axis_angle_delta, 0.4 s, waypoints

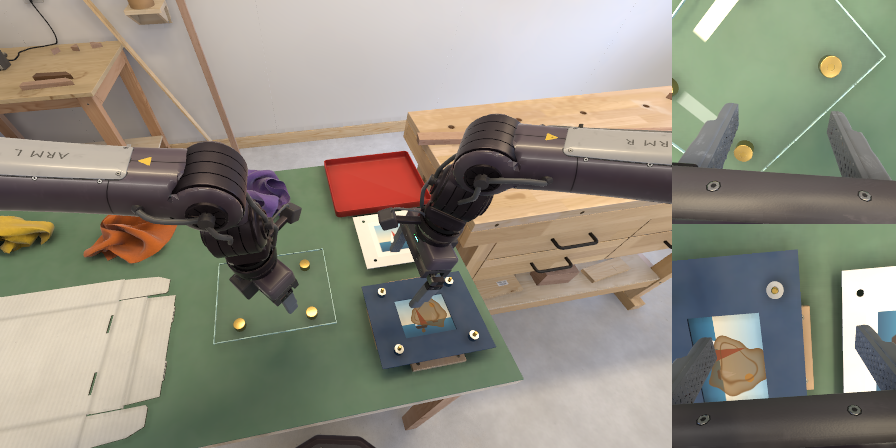R 446 -117 89, -4 20 -98, 98 21 0, 110. L 397 120 89, 10 -8 -99, -63 -77 0, 70. Base. Head 2 50. Camera 133 3 601, 64 2 -77, 4 -100 0

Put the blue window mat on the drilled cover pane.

right position: -1.5 -9.8 -0.4; rotation: 0.71 0.53 -0.46 1.2
left position: -1.2 -11.7 -0.4; rotation: 0.05 0.13 0.99 30.0
base: 0.0 0.0 0.0
